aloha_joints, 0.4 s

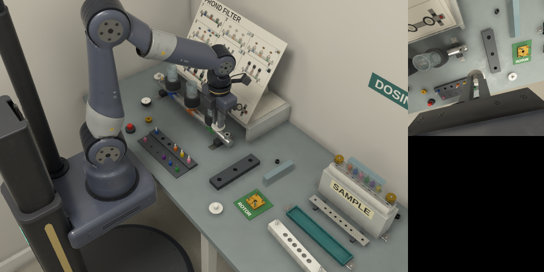R joints 16 15 103 -1 62 -16, 395 -96 980, -1 -1 -100, 1 -100 1, 13. Torso joints 472. Base. Camera -233 -850 1892, 43 57 -70, 79 -61 -1
[0.272, 0.265, 1.792, -0.013, 1.090, -0.272, 0.12, 0.472, 0.000, 0.000, 0.000]

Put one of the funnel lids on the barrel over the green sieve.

[0.017, 0.333, 1.628, -0.004, 1.183, -0.021, 0.09, 0.472, 0.000, 0.000, 0.000]
